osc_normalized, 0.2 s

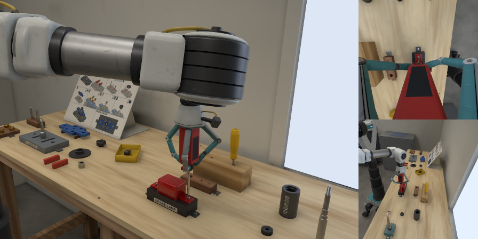R 487 -216 124, 0 0 -100, -94 33 0, 26, tips 0 -19 166, 18 10 167, -16 9 167. Base. Camera -68 -851 567, 60 74 -32, 78 -62 2

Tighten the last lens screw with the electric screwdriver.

[-0.004, 0.003, -0.029, 0.000, 0.000, 0.000, 0.88, 0.000, 0.000, 0.000, 0.000, 0.000, 0.000, 0.000, 0.000, 0.000, 0.000, 0.000, 0.000]
